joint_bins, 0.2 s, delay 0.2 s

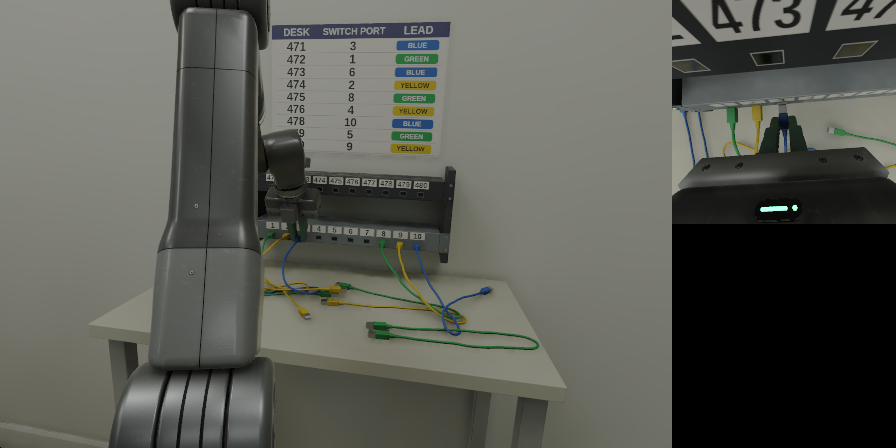R joints -37 33 81 -13 39 26, 601 294 908, 45 16 -88, 34 -94 0, 12. Torso joints 312. Base. Camera -145 -244 1144, 84 50 -22, 51 -86 3

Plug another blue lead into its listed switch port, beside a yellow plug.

129 130 125 128 128 127 1 128 128 128 128
